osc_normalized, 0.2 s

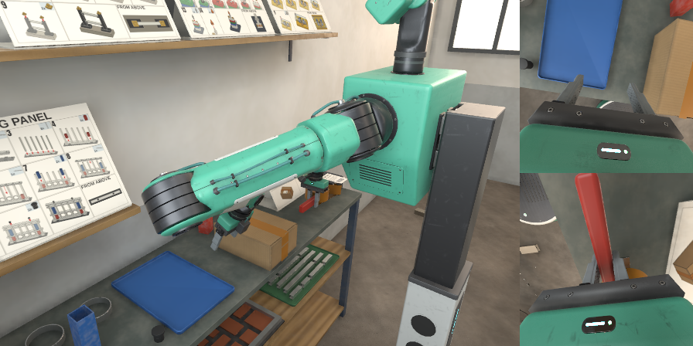R 475 -308 863, 1 2 -100, 100 5 1, 22. L 431 290 994, 43 3 -90, 5 -100 -1, 80. Base. Camera -259 976 1619, 58 -72 -39, -78 -63 1

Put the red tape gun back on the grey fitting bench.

[0.004, -0.001, -0.171, -0.006, -0.005, -0.001, 1.00, 0.000, 0.000, 0.000, 0.000, 0.000, 0.000, -0.45, 0.000, 0.000, 0.000]
